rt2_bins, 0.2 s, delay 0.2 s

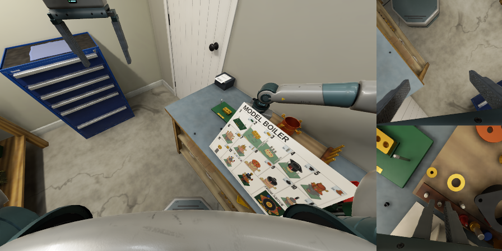R 553 -343 52, 0 0 -100, -45 -89 0, 20. L 567 276 442, 0 0 -100, -16 99 0, 128. Base. Camera 129 -1 658, 59 0 -80, 0 -100 0

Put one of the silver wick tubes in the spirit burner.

0 128 127 127 128 128 128 214 128 128 128 128 128 128 0 128 128 128
